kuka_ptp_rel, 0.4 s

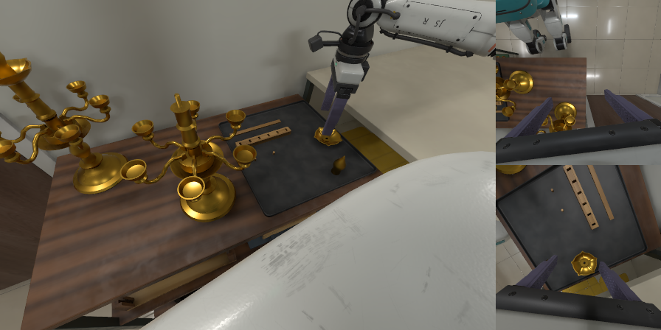R joints 126 80 -125 98 -84 90 -30, 405 -479 112, 0 0 -100, 72 -69 0, 103. L joints 143 40 -123 87 -52 98 -142, 450 260 324, 0 0 -100, 0 100 0, 128. Torso joints 274. Base. Head -32 52. Camera 134 -40 476, 53 -33 -78, -53 -85 0

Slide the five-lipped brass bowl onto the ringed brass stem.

R: PTP_REL {A1 -6.46, A2 1.38, A3 -1.92, A4 -5.58, A5 -1.58, A6 -7.59, A7 -17.03}
